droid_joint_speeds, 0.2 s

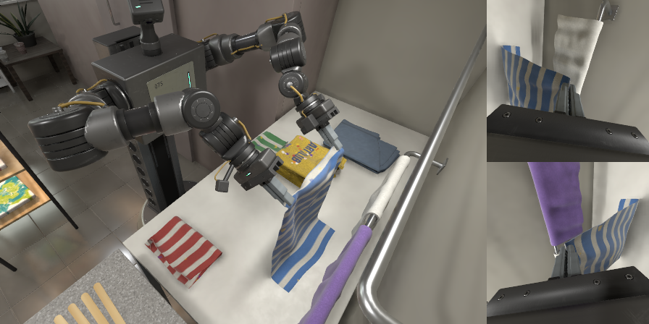R joints 119 32 -101 97 -61 -23 56, 712 -202 1174, 82 9 -56, -55 -6 -83, 3. L joints 116 11 -99 82 -64 -24 61, 731 47 1173, 82 -12 -56, 55 -8 83, 2. Torso joints 687. Base. Camera 821 -550 1649, -39 58 -72, 81 59 4

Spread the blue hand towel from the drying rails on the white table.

[0.05, 0.00, -0.11, 0.35, -0.20, 0.08, 0.45, 1.00, 0.06, 0.00, -0.13, 0.39, -0.21, 0.08, 0.49, 1.00, -0.004, 0.000, 0.000, 0.00]
